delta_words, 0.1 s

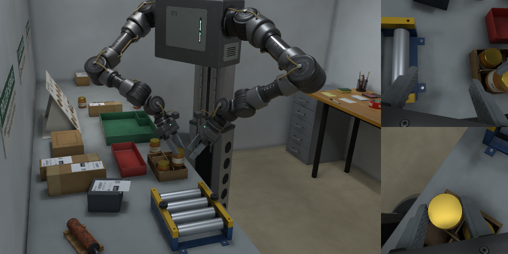R -24 648 1451, 52 82 -24, -42 0 -91, 46. L 30 595 1316, -59 81 -6, -9 0 100, 74. Base. Camera 1570, 1 35 94, 100 -4 0

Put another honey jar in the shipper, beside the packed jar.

R down 20 close 9 L right 1 B500500500
